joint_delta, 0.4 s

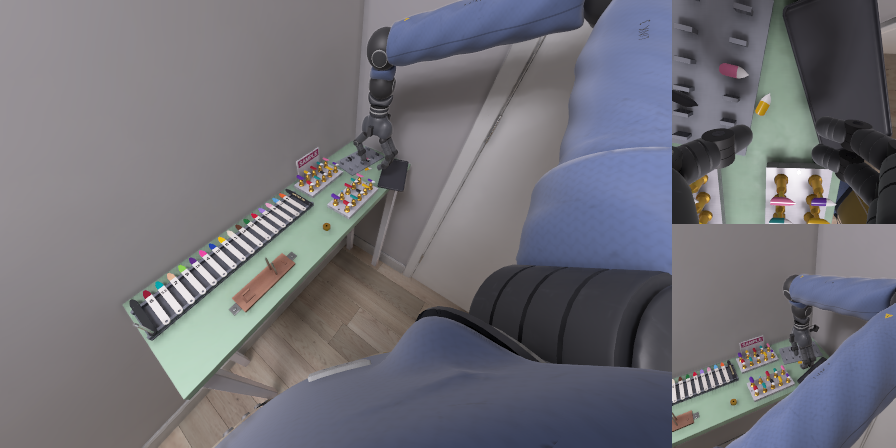R joints 125 53 -136 101 -71 17 -73, 739 -478 60, -3 -1 -100, -90 -44 3, 60, tips 0 -43 170, 15 40 169, -15 39 169. Torso joints 601. Base. Camera 126 -40 572, 58 -27 -77, -42 -91 0

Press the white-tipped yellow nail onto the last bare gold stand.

R426525582495526450414488t500503494i500494491m500494490 T501 B500500500
